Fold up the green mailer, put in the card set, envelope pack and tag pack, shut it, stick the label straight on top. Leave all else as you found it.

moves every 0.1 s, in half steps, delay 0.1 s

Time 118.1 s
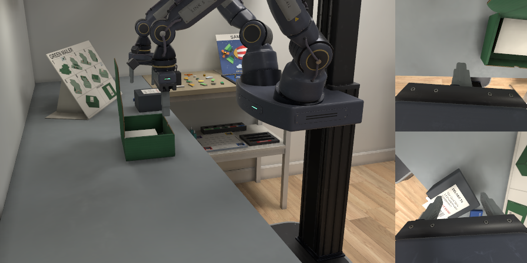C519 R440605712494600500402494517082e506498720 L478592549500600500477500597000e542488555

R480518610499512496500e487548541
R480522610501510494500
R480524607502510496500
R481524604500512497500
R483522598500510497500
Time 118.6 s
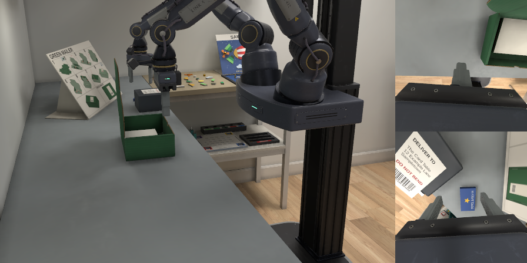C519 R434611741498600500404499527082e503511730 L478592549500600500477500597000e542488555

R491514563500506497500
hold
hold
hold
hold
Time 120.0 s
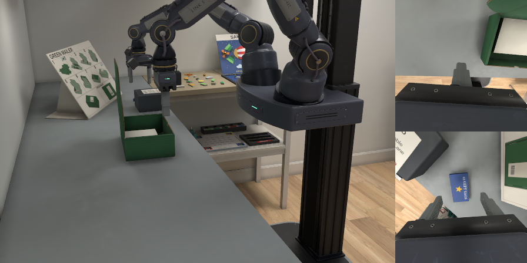C519 R432614752500600500405500531082e500519733 L478592549500600500477500597000e542488555

R510578500
R507584500
R504562499
R504536499
R503512500
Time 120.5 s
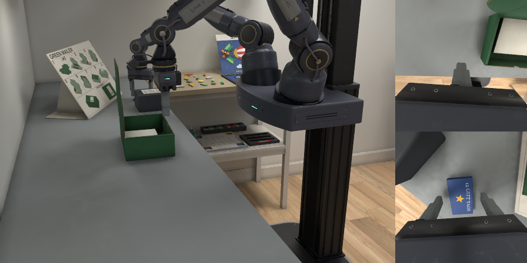C519 R433631752500600500405500531082e497529735 L478592549500600500477500597000e542488555

hold
R502498499
R502496499500502500467
hold
hold
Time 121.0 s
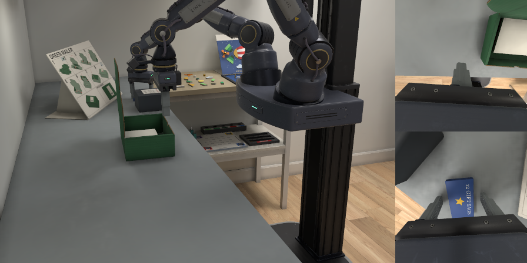C519 R433633752500600500405500531082e496530735 L478592549500600500477500597000e542488555

R503498498
hold
hold
R502498499
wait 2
R503452493
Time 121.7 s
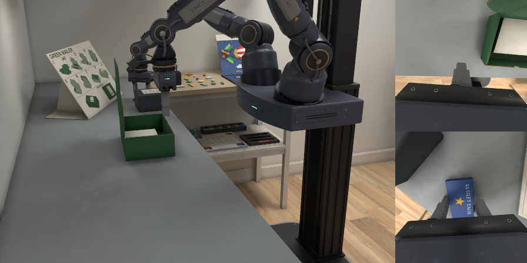C519 R433633752500600500405500532051e496530735 L478592549500600500477500597000e542488555

R504406488501498502500
R504382475501496502500
R509392457500494500500
R512416433499492498500
R515438411500492500500e519444475
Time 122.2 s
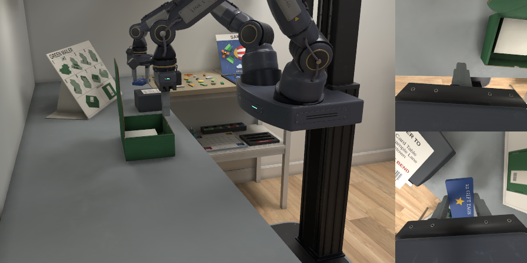C519 R434610745500600500404499529051e501515732 L478592549500600500477500597000e542488555

R518466397500490500500
R519484391500488500500
R518496387500488500500
R520500386500488500500
R519502389499488498500
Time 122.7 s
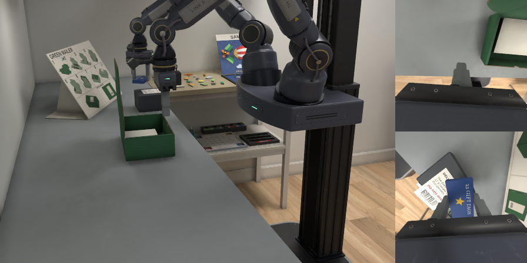C519 R438604717500600501402499519051e504503723 L478592549500600500477500597000e542488555

R520500386497488500500
R519500389500488500500
R518500387500488500500
R519502389500488500500
R519502389498488501500
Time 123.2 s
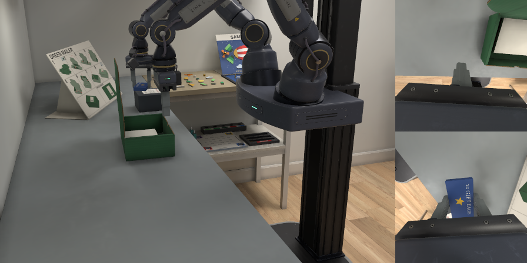C519 R443605687500600500400500508051e501499713 L478592549500600500477500597000e542488555

R520502386498488501500
R519502389500488500500
R518502387499488498500
R518502390499488498500e471516449
R518502387500488500500e472516444
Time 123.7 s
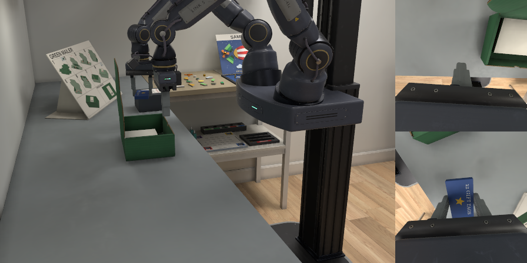C519 R447606657500600500400500497051e495499700 L478592549500600500477500597000e542488555

R519500389498488501500e475516437
R520500386498488501500e477518433
R519502389500488500500
R519502391500488500500
R519502391500488500500
